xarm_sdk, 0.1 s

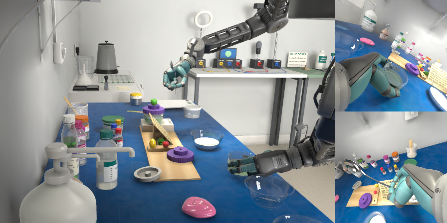R 361 -369 187, -2 76 -65, 95 -18 -24, 0, tips 17 39 105, 20 50 106, 7 45 63, -10 43 56. L 209 -31 25, 49 -74 -46, -84 -54 -2, 71, tips 15 -6 124, 24 -91 125, 6 -91 125, -10 -43 56. Base. Camera 584 889 433, -15 -96 -25, -99 14 3
right.set_servo_cartesian([360.7, -368.5, 187.0, -160.0, -46.0, 64.7])
right.set_gripper_position(0)
right.move_thumb(17.3, 39.4, 105.1)
right.move_index(19.5, 49.8, 106.4)
right.move_middle(6.5, 45.4, 62.9)
right.move_ring(-10.0, 43.2, 56.1)
left.set_servo_cartesian([208.7, -31.1, 25.0, -177.5, -62.8, -59.5])
left.set_gripper_position(625)
left.move_thumb(15.1, -5.8, 124.4)
left.move_index(23.9, -91.3, 125.4)
left.move_middle(6.3, -91.4, 125.1)
left.move_ring(-9.8, -42.8, 55.8)
base.move(0.0, 0.0, 0.0)

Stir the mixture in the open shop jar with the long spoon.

right.set_servo_cartesian([371.1, -334.4, 214.0, -139.1, -52.6, 40.9])
right.move_thumb(19.6, 54.2, 96.0)
right.move_index(22.6, 36.9, 97.3)
right.move_ring(-9.9, 42.7, 56.2)
left.set_servo_cartesian([208.6, -31.5, 25.0, -177.5, -62.8, -59.5])
left.set_gripper_position(494)
left.move_thumb(17.1, -38.6, 120.2)
left.move_index(22.8, -73.6, 125.4)
left.move_middle(5.5, -75.8, 123.3)
left.move_ring(-9.8, -43.3, 55.9)
base.move(-0.1, 0.0, 0.0)
